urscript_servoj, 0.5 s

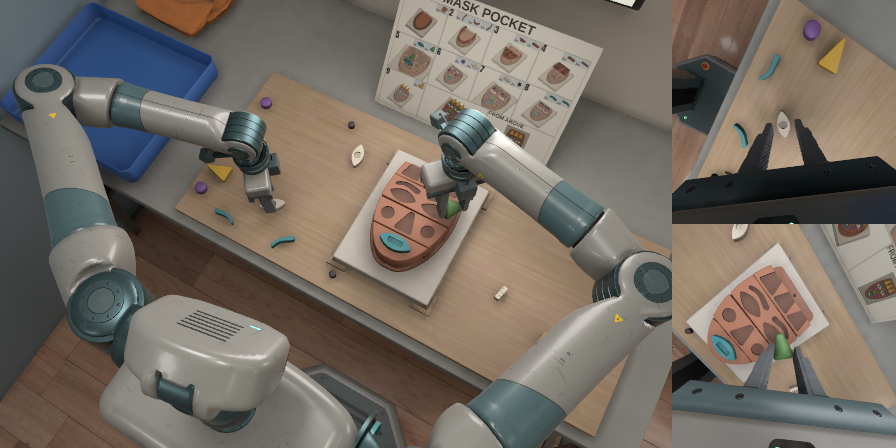R joints 85 25 -84 103 -94 95 32, 579 -71 140, 0 -1 -100, 72 -70 0, 34. L joints 87 60 -105 130 78 -78 21, 449 294 54, 0 0 -100, 78 63 0, 40. Torso joints 695. Base. Camera 66 -211 1264, 30 26 -92, 51 -86 -8
servoj([1.4771, 0.4367, -1.4665, 1.8006, -1.6444, 1.6583, 0.5556]) # right
rq_move(186) # right
servoj([1.5249, 1.0460, -1.8260, 2.2740, 1.3539, -1.3613, 0.3586]) # left
rq_move(175) # left
set_torso([0.695])
set_base([0.000, 0.000, 0.0000])

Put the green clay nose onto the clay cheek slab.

servoj([1.4481, 0.3353, -1.4473, 1.8910, -1.6572, 1.6894, 1.6305]) # right
rq_move(198) # right
set_base([0.000, 0.000, -0.0002])
